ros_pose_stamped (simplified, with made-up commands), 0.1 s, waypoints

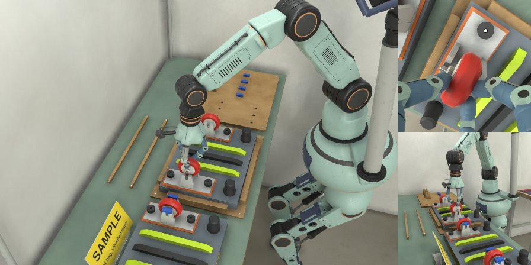R 468 247 130, 2 8 -100, -21 -98 -8, 20, tips 0 -24 146, 10 11 143, -11 11 143. Base. Camera 384 1141 1074, 5 -73 -68, -100 -7 1
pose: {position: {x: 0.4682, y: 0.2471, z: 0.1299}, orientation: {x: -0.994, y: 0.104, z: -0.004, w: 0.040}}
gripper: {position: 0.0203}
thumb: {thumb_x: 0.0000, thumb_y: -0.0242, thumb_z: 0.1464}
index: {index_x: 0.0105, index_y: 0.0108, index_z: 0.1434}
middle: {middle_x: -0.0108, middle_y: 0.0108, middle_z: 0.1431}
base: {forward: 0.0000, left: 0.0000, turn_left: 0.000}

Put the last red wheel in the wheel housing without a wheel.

pose: {position: {x: 0.4675, y: 0.2461, z: 0.1205}, orientation: {x: -0.994, y: 0.103, z: -0.004, w: 0.041}}
gripper: {position: 0.0061}
thumb: {thumb_x: 0.0000, thumb_y: -0.0113, thumb_z: 0.1406}
index: {index_x: 0.0045, index_y: 0.0027, index_z: 0.1393}
middle: {middle_x: -0.0055, middle_y: 0.0037, middle_z: 0.1391}
base: {forward: 0.0004, left: 0.0002, turn_left: 0.000}
